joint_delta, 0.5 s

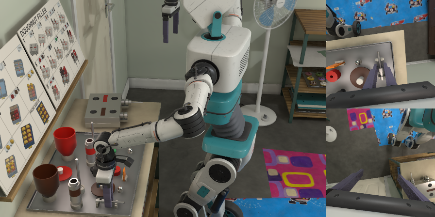R joints -13 130 24 109 -51 84 -150, 382 -336 297, 0 0 -100, 0 100 0, 128. L joints 72 106 -94 98 92 -68 8, 256 609 27, 0 0 -100, -30 96 0, 23. Torso joints 354. Base. Camera -351 1618 1128, 31 -79 -52, -93 -37 1

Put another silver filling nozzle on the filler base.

L503508589645480409652478 B500500500
